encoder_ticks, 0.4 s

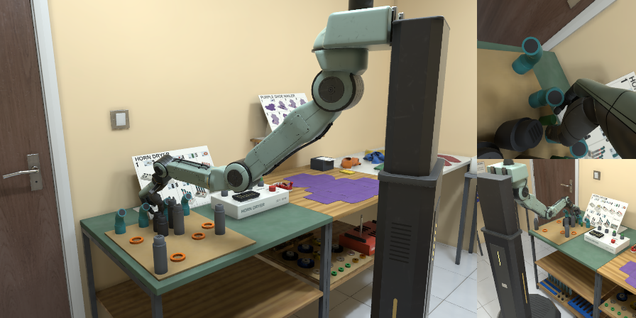R joints -2 42 53 -18 -58 -3, 850 -37 61, 1 -34 -94, 100 5 0, 17, tips 20 31 149, 20 81 150, 8 53 90, -13 48 80. Torso joints 609. Base. Camera -232 968 584, 54 -82 -21, -84 -55 -2
2030,2532,2650,1842,1388,2010,17,20,31,149,20,81,150,8,53,90,-13,48,80,609,0,0,2048

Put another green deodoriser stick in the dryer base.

2030,2533,2631,1838,1406,2017,0,20,41,149,21,73,150,7,53,89,-13,48,80,609,0,0,2048
